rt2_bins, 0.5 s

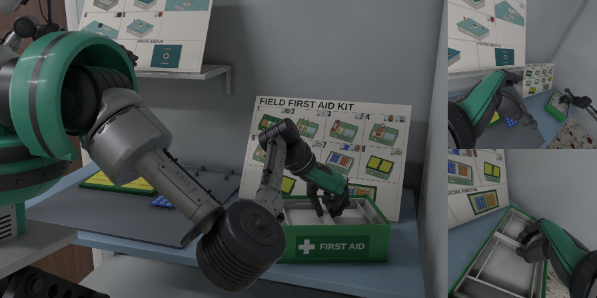R 445 -485 84, 19 5 -98, 40 -91 3, 6, tips 15 37 124, 25 59 125, 7 59 125, -10 43 56, -22 41 51. L 438 34 386, -11 -83 -55, -98 17 -7, 96, tips 15 12 123, 21 -106 124, 4 -106 125, -13 -107 122, -28 -104 102. Base. Camera -470 -656 507, 87 39 -29, 41 -91 -1

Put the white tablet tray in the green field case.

0 128 128 128 128 128 128 230 127 111 135 130 136 131 129 140 134 128 128 128 128 128 128 128 128 128 128 128 128 0 128 128 128 128 128 128 128 128 128 128 128 128 128 128 128 128 128 128
